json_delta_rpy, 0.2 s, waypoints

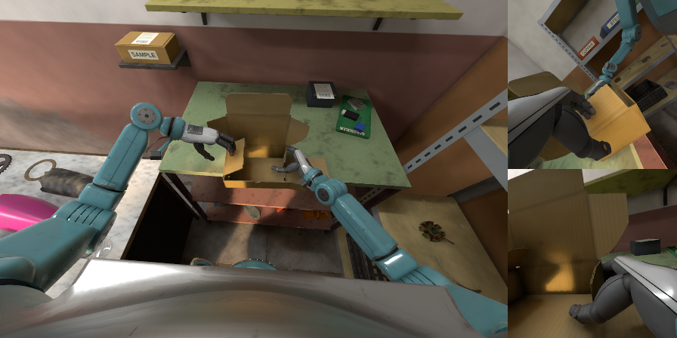R 523 -60 815, 27 79 -54, 95 -14 27, 56, tips 26 13 124, 21 84 125, 4 84 125. L 473 135 897, 4 -35 -94, -13 93 -35, 57, tips 15 -10 124, 21 -82 125, 4 -83 126. Base. Head 4 57. Camera 141 5 1340, 54 4 -84, 7 -100 0

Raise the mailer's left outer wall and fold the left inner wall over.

{"right": {"position": {"x": -1.3, "y": 0.6, "z": -6.9}, "rotation": {"roll": -0.9, "pitch": -0.1, "yaw": 0.3}, "grip": 0.63, "thumb": {"thumb_x": -10.8, "thumb_y": -5.3, "thumb_z": 0.4}, "index": {"index_x": 0.2, "index_y": -1.0, "index_z": 0.1}, "middle": {"middle_x": 0.0, "middle_y": -0.6, "middle_z": 0.0}}, "left": {"position": {"x": 0.9, "y": -14.7, "z": -17.0}, "rotation": {"roll": 0.4, "pitch": -0.4, "yaw": -0.4}, "grip": 0.61, "thumb": {"thumb_x": -0.1, "thumb_y": 0.1, "thumb_z": 0.0}, "index": {"index_x": 0.1, "index_y": -2.9, "index_z": 1.0}, "middle": {"middle_x": -0.1, "middle_y": -0.9, "middle_z": 0.3}}, "base": {"forward": 0.1, "left": -0.1, "turn_left": 0.0}}
